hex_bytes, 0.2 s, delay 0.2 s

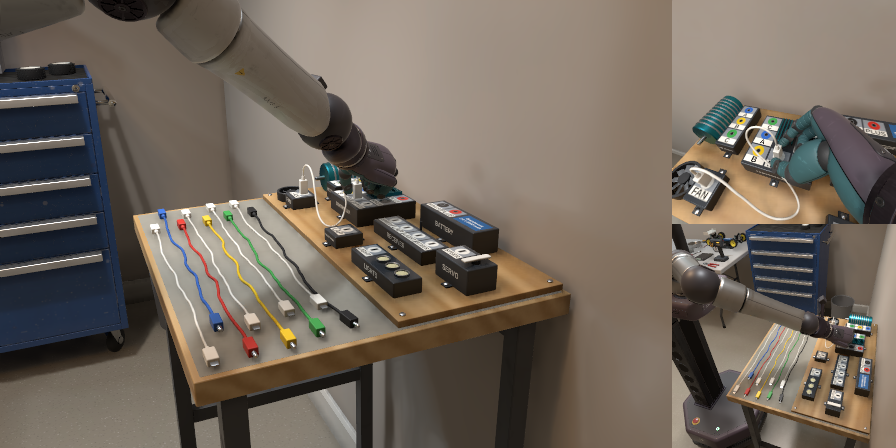R 33 307 1025, -23 77 60, 92 -2 39, 9, tips 17 30 124, 16 64 126, 7 44 67, -10 41 60, -22 40 54. Base. Camera 1190, -1 34 94, 100 2 0

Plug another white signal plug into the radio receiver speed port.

86B7826488077097F0EC17F68247F98007D77F47FA80180C8008078188017F980F800800800
